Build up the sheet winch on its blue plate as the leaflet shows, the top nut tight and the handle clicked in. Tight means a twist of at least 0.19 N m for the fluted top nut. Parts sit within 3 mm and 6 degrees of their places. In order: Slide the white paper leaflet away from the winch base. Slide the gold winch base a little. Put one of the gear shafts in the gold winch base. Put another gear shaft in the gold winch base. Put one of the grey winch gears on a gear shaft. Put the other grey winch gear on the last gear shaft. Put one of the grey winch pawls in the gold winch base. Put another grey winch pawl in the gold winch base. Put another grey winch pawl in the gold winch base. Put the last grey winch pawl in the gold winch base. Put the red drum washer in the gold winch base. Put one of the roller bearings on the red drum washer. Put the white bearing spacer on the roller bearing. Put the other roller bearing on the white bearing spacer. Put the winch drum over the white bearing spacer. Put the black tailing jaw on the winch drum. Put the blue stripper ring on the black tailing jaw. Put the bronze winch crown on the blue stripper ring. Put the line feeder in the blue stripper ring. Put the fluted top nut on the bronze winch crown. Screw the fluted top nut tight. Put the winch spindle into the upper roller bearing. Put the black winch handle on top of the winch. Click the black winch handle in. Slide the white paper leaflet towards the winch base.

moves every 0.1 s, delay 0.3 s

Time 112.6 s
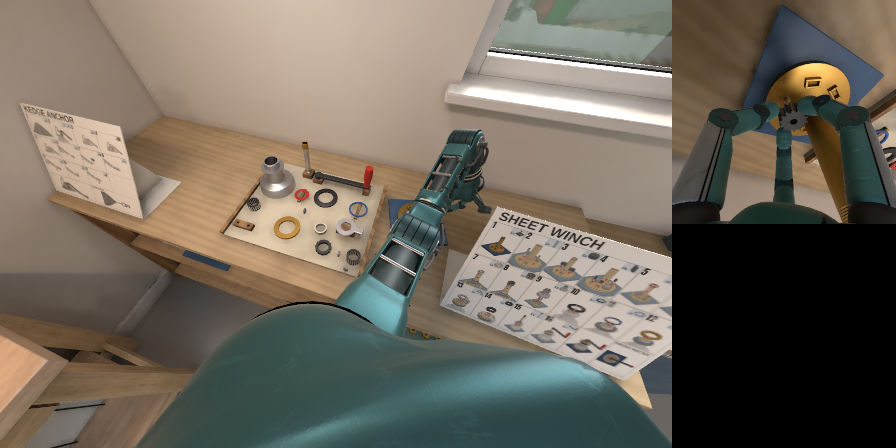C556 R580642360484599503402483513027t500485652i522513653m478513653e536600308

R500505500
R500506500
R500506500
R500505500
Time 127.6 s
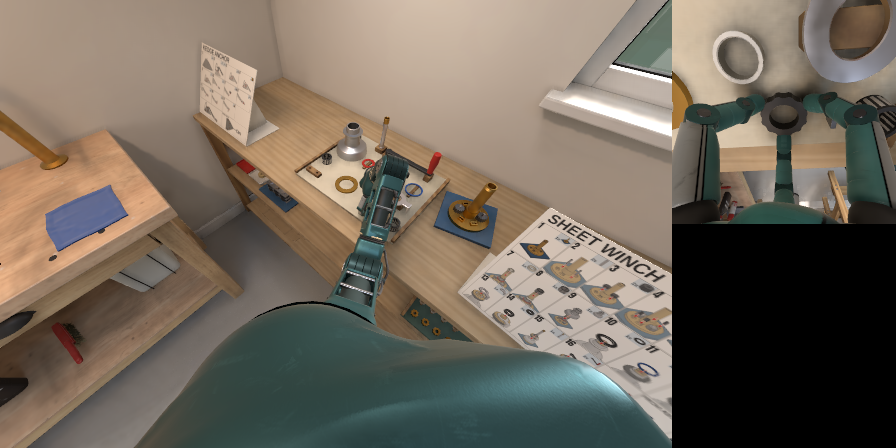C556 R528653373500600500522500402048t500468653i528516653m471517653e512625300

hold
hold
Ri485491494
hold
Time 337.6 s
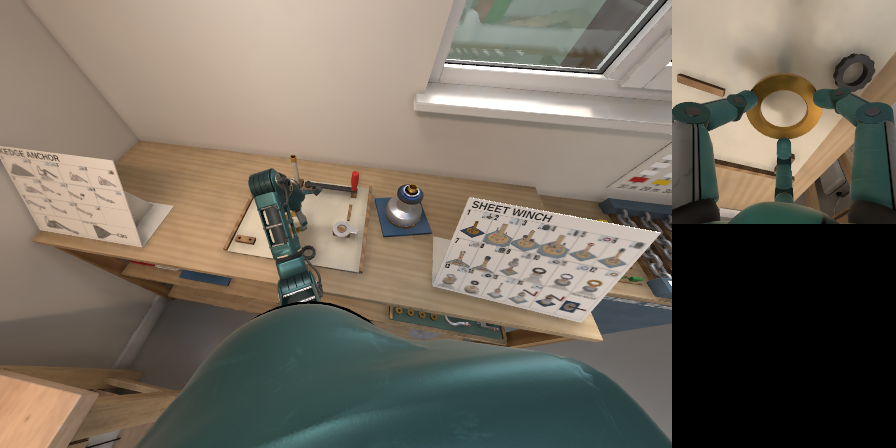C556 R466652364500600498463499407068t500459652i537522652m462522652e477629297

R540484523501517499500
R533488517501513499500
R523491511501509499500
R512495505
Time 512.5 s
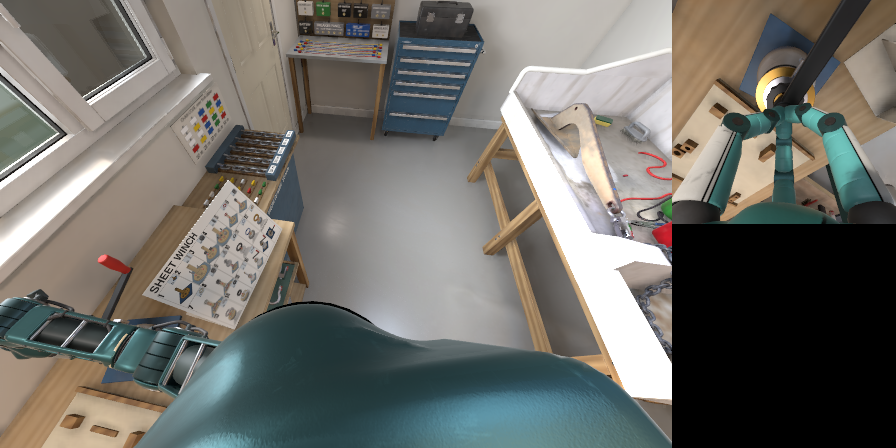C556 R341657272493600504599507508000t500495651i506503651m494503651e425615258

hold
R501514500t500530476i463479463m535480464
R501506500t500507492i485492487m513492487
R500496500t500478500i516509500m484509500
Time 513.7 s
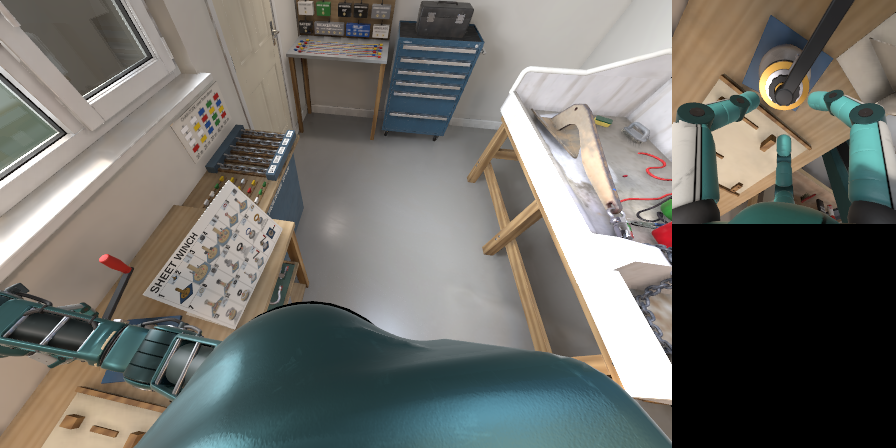C556 R343646271495600504600505508060t500462652i533519653m467519652e424612258

hold
hold
R502494505500500499500
R505487512499501498500
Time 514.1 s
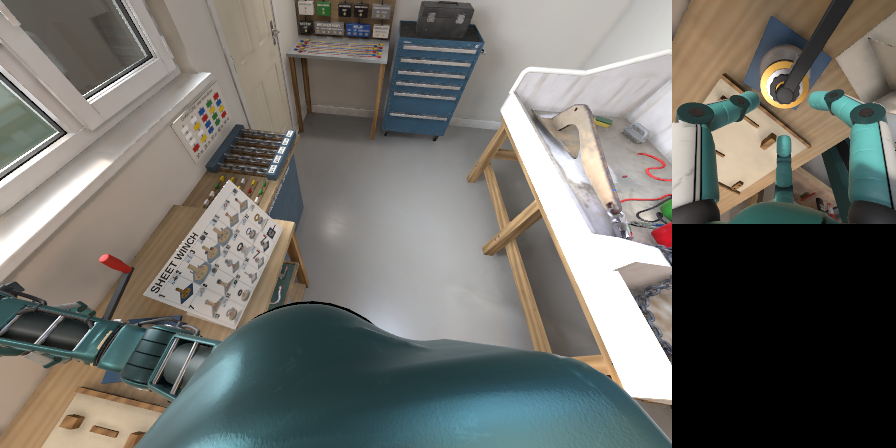C556 R343645271495600504600504508060t500462652i533519653m467519652e424611258

R509482523498503496500
R515482533497504493500
R518483543497504492500
R520485548498505493500
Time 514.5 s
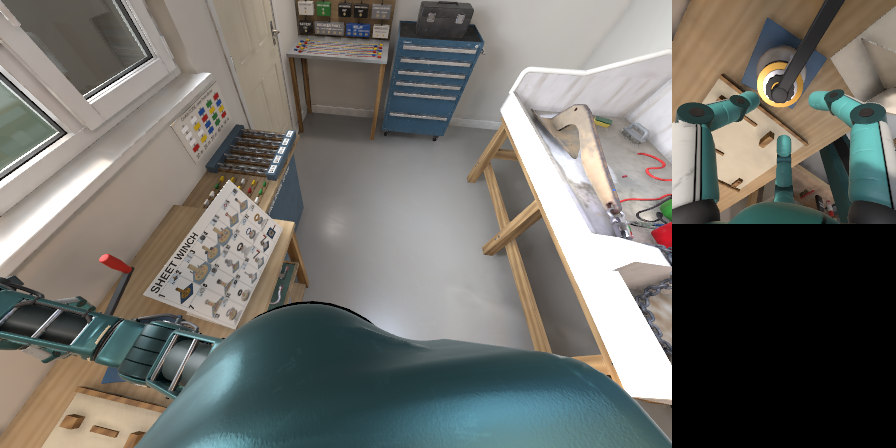C556 R345640276498600503600502506060t500462652i533519653m467519652e423609262

R520488551499505494500
R521490551499505495500
R522493551499505495500
R523494551500505495500
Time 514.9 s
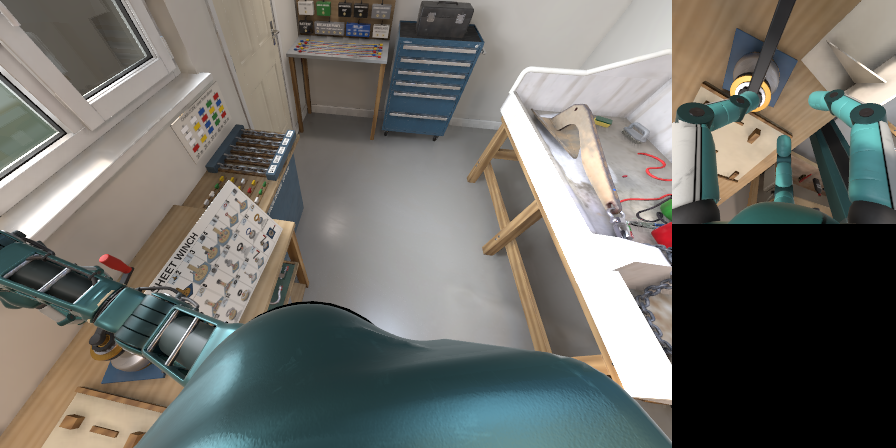C556 R353634294508600499600492499060t500462652i533519653m467519652e422602273

R524495551500505495500
R525495550500505496500
R527496549500505497500
R529496548500505497500
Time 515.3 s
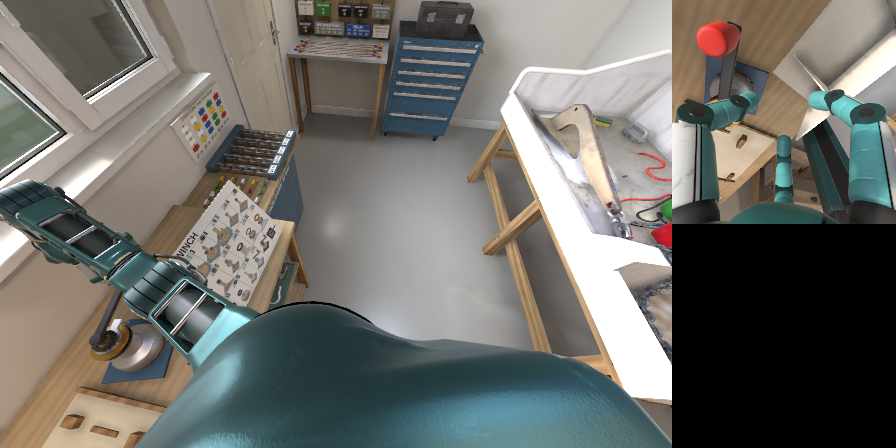C556 R363632315515599497599485492060t500462652i533519653m467519652e425596285

R531497546500505496500
R532497545500505496500
R533499543500506497500
R533499540500506497500
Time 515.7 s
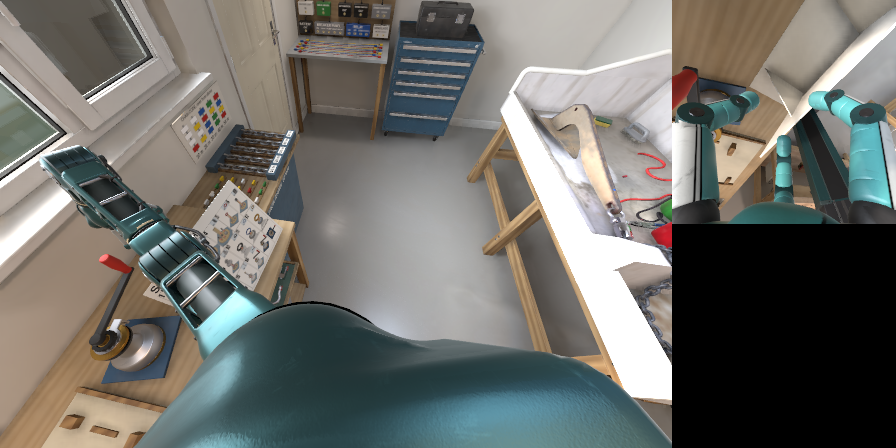C556 R375630335519598495597480485060t500462652i533519653m467519652e430590296

R528500533501505497500
R521502525501504498500
R512508515501502498500
R506512508
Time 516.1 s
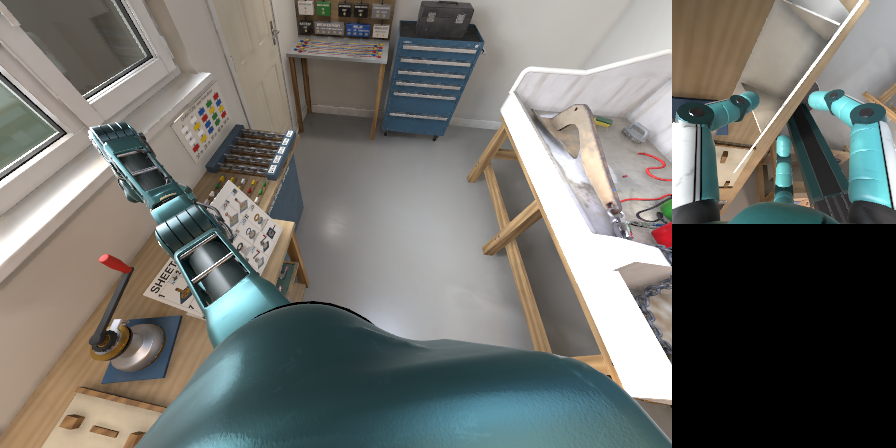C556 R388630351524597493594476478060t500462652i533519653m467519652e436584304

R501510502
R500505501
hold
hold
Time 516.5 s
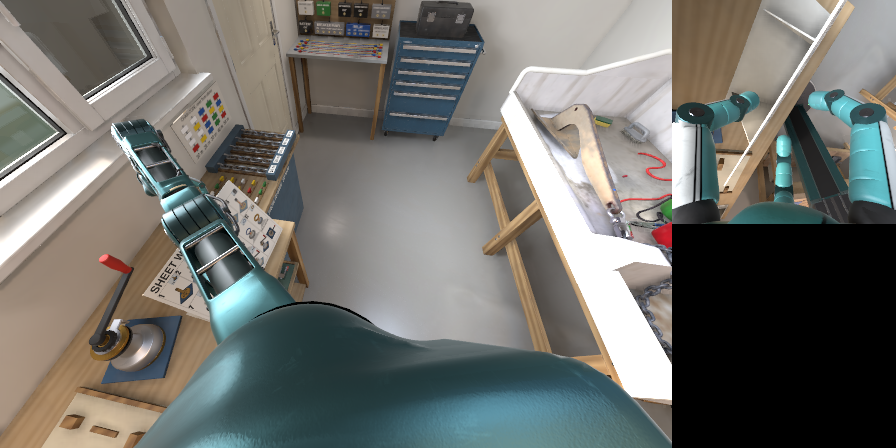C556 R392633356525597494593474476060t500462652i533519653m467519652e437583307

R500507501
R499514501
R501519501
R502518500
R504518499
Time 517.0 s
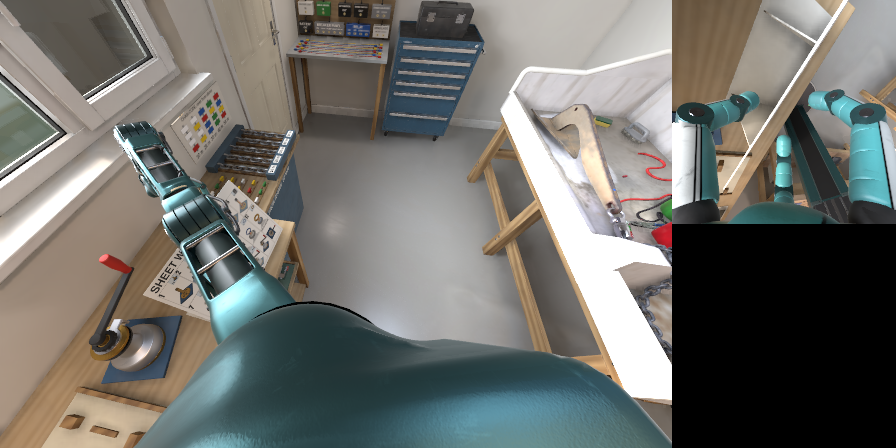C556 R391635356525597494593474476060t500462652i533519653m467519652e437583307

R504515499
R503510499
R501503500
hold
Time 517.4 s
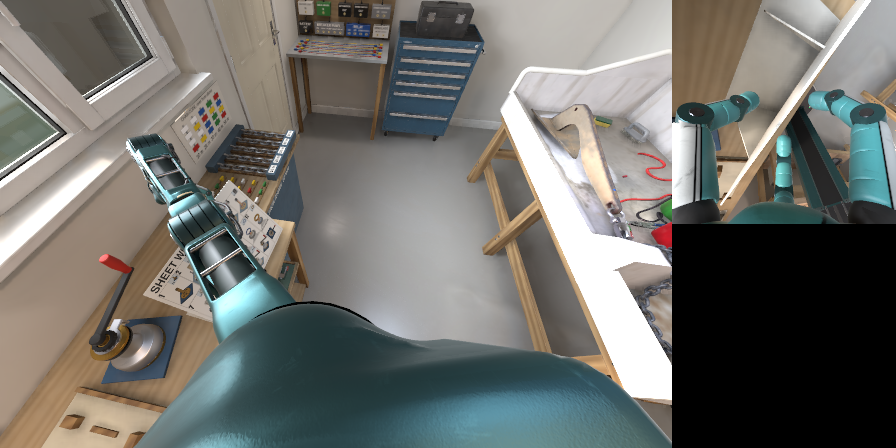C556 R393643356525597494593474476060t500462652i533519653m467519652e439588306

hold
Rt500505500i495497500m504498500
hold
Rt500505500i495497500m504498500
Rt500505500i495497500m504498500
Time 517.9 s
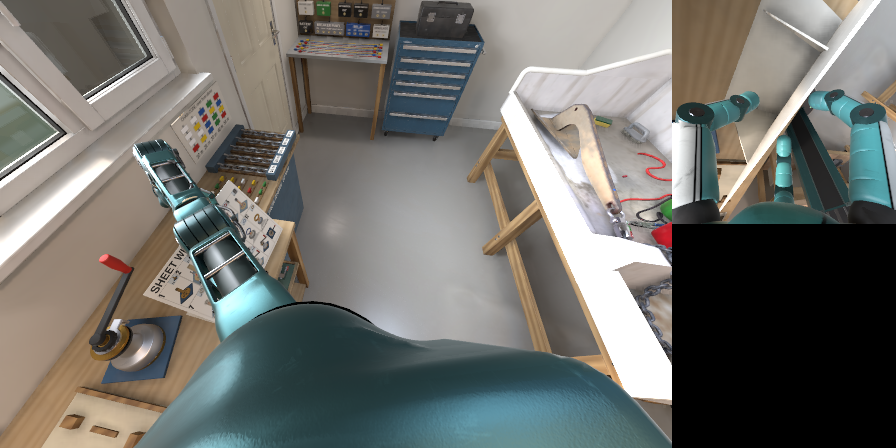C556 R393644356525597494593474476060t500462652i533519653m467519652e439589306

Rt500505500i495497500m504498500
Rt500505500i495497500m504498500
Rt500505500i495497500m504498500
Rt500505500i495497500m504498500
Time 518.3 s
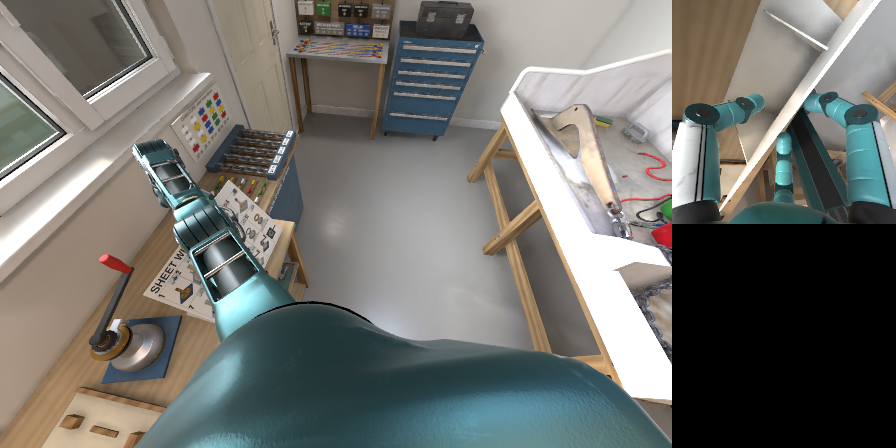C556 R393644356525597494593474476046t500469652i526515653m472516652e439589306

Rt500505500i495497499m504498500
Rt500505500i494497499m504498500
Rt500505500i494497499m504498500
Rt500505500i495497500m504498500
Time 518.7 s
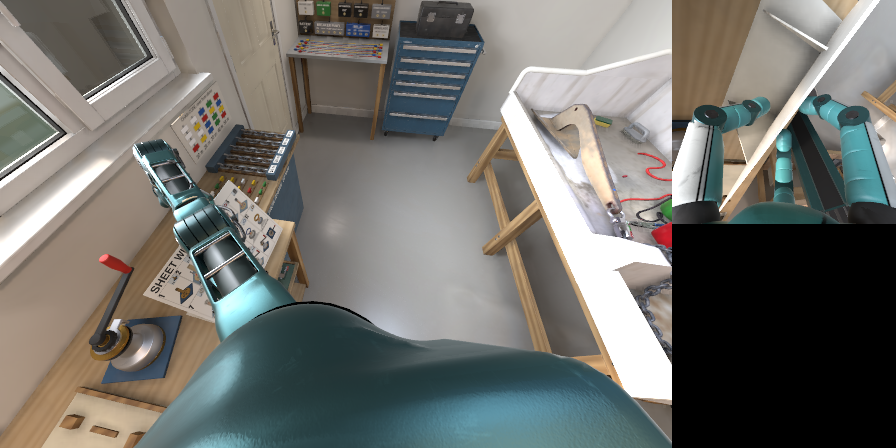C556 R393644356525597494593474476035t500476652i522513653m476514652e439589306

Rt500505500i495497500m504498500
Rt500505500i495497500m504498500
Rt500505500i494496499m504497500
Rt500505500i494496499m504497500
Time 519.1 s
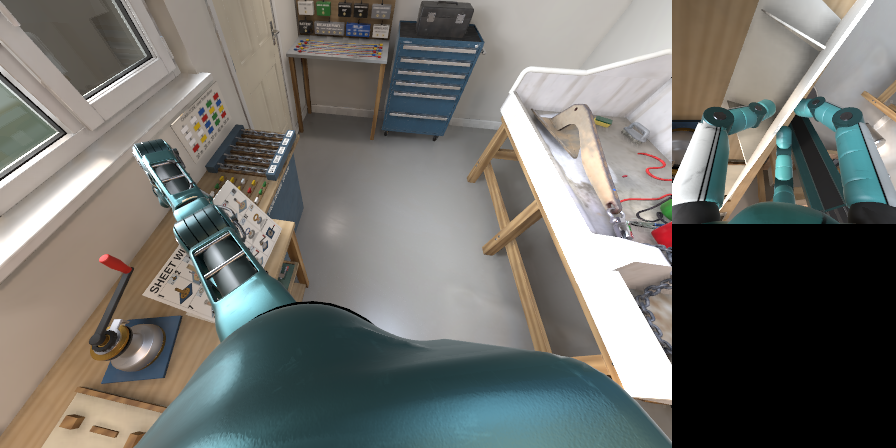C556 R393644356525597494593474476023t500482652i517510653m481511652e439589306

Rt500505500i494496499m504497500
Rt500505500i494497499m505497500
Rt500500499i494496499m505497500
Ri493496499m505497500
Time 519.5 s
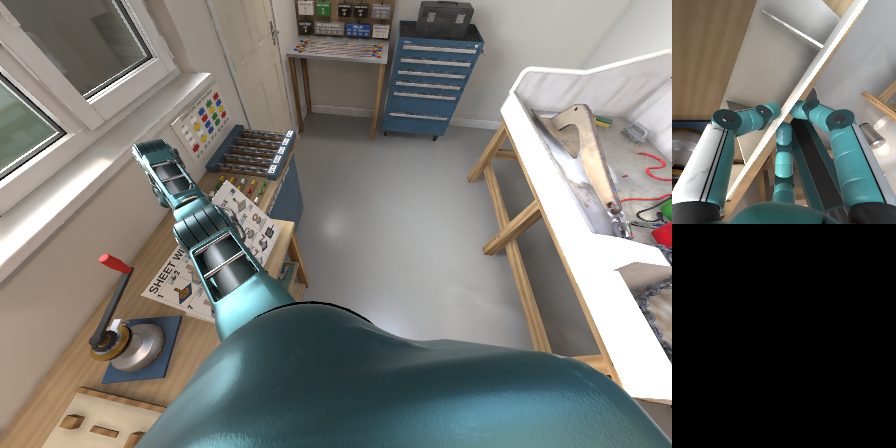C556 R393644356525597494593474476012t500488653i512507653m486508653e439589306

Rt500500499i493496498m506497499
Rm506497499
Rt500502499i495497497m503498498
Rt500506497i491495494m507496495
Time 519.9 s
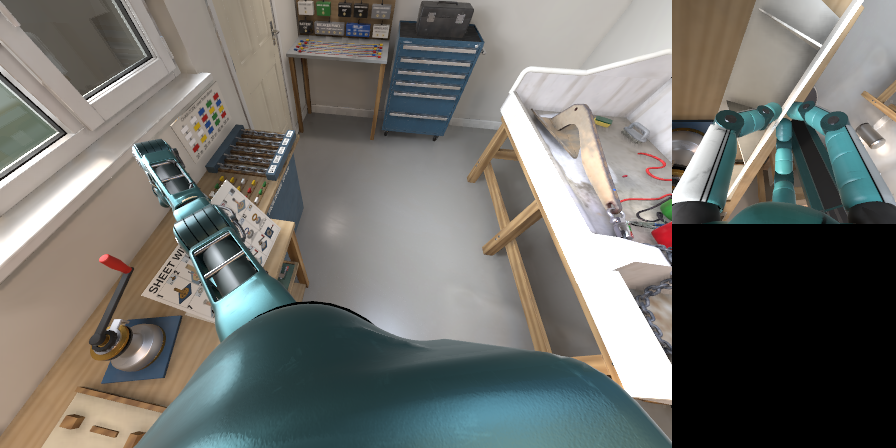C556 R393644356525597494593474476006t500487653i509505654m490506653e438589306

Rt500510495i487492492m511494493
Rt500511494i486492491m512493492
hold
Rt500511495
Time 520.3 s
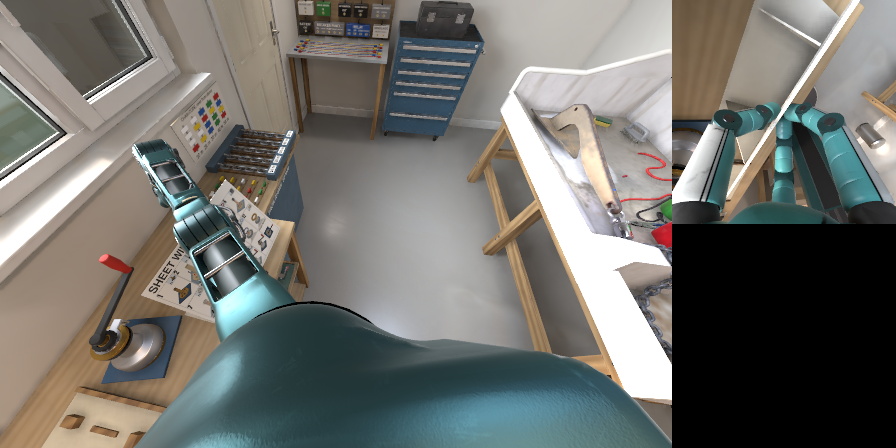C556 R393644356525597494593474476001t500487652i506504653m494504652e439589306

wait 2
R502500492499498501500
R504500484499496501500
R505500479500495501500m511494493
R504500477500495500500
R503500476499496500500
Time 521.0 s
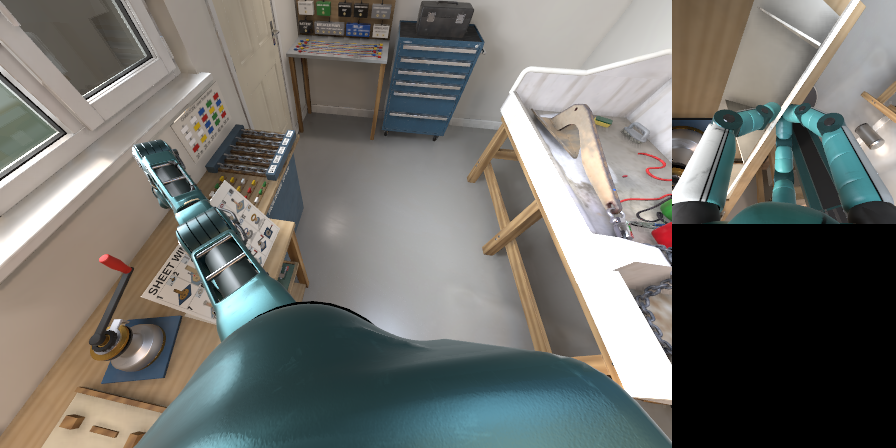C556 R394644353525597494594475478001t500487653i506504653m494503651e440594304

R501500477499497500500
R501500478500498500500
R500500478500498500500
R499500477500498500500
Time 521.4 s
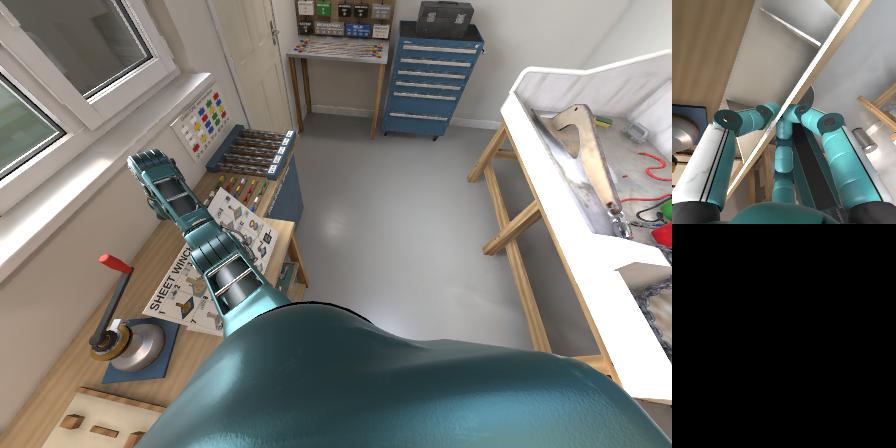C556 R395644344525597495595475484001t500487653i506503653m494503651e441605299

R498500477
R497500477
R497500478
R496500478
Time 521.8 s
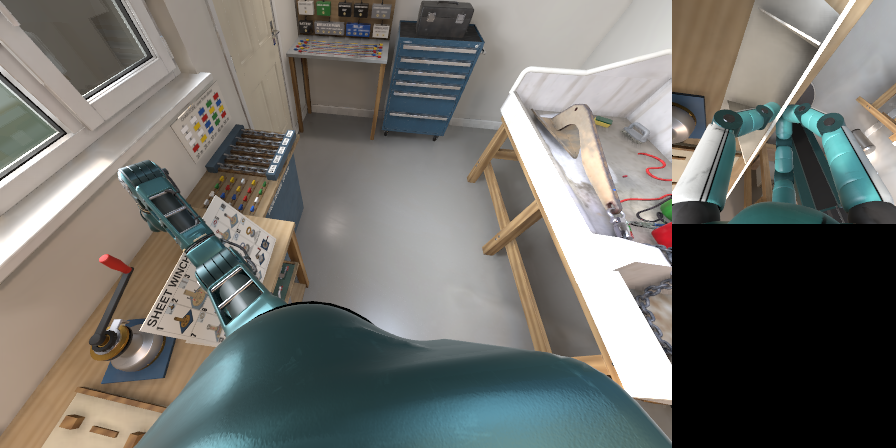C556 R394644335525597497596475486001t500487653i506503652m494504651e441611293

R496500478
R496500478
R496500478
R496500478
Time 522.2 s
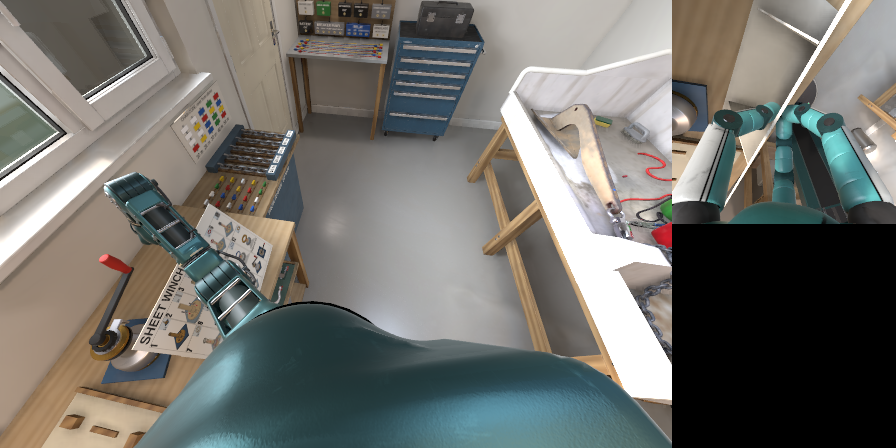C556 R393644325525597496596475486001t500487653i506503652m494504651e440615288

R496500478
R496500478
R497500478
R497501480
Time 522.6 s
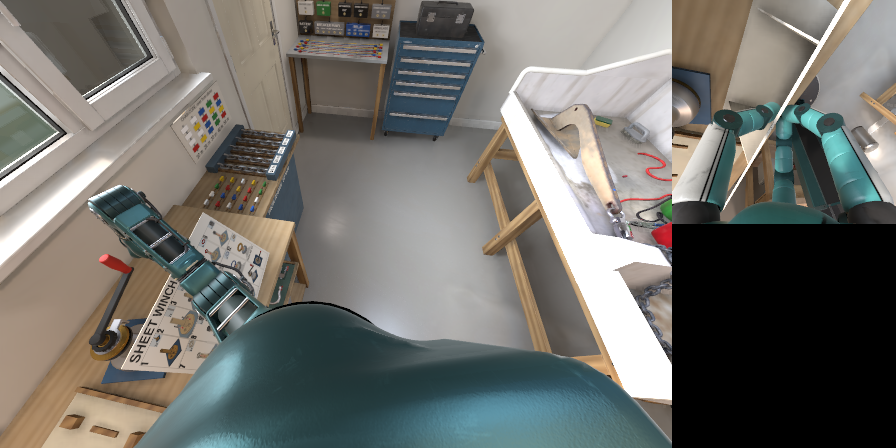C556 R391644317525597496596475486001t500487653i505503652m494504651e440618283

R497501483
R498501489
hold
hold
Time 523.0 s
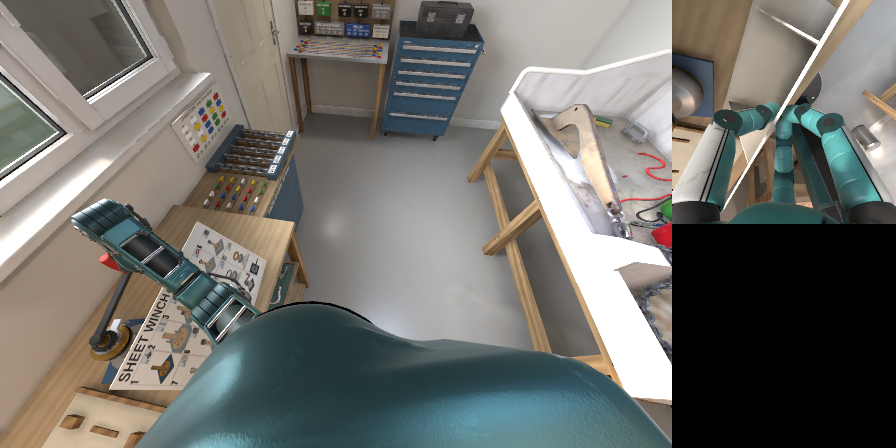C556 R390644309525597496596475486001t500487653i505503652m494504651e439620279

hold
Rt500506497i493496496m506497497
Rt500499500i499500500m501500500
Ri501500500m499500500
Rt500499500i501501500m499501500
Rt500498499i501501499m498501499
Rt500497499i502501499m498501499
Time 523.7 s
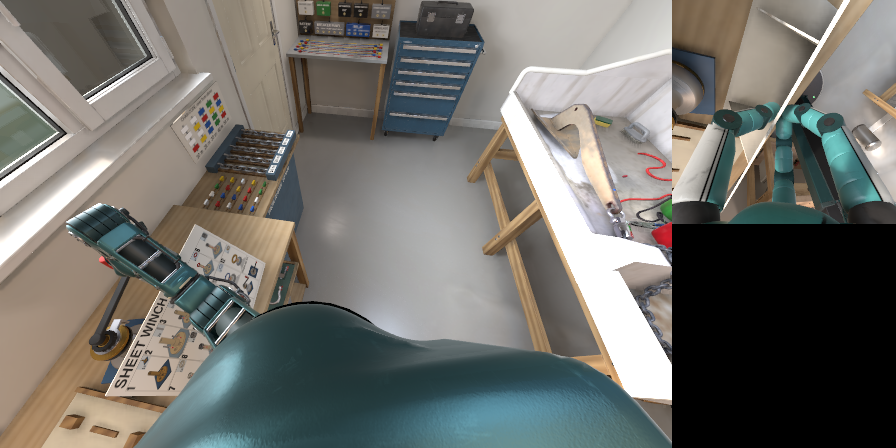C556 R390644307525597496596475486003t500486653i506504653m493504652e439620278

Rt500492500i510506500m492505501
Rt500488500i514508500m487508501
Rt500485500i517510500m484509501
Rt500491500
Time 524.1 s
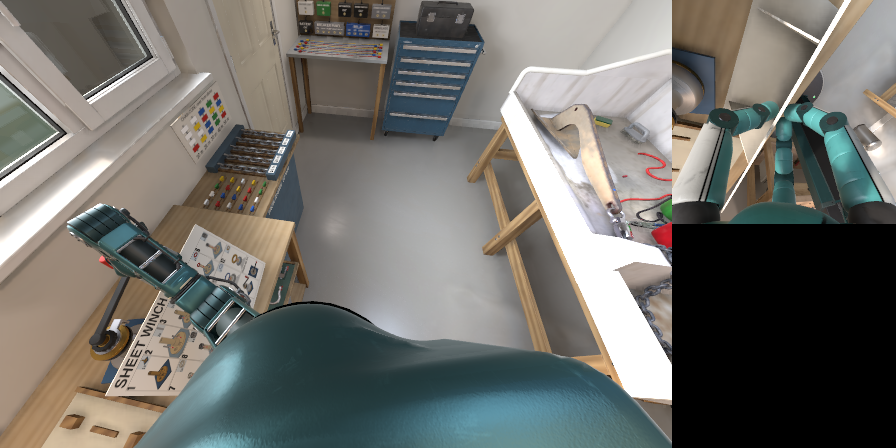C556 R390644307525597496596475486008t500483652i509505652m491505651e439620278

Rt500497500
Rm497502500
hold
hold
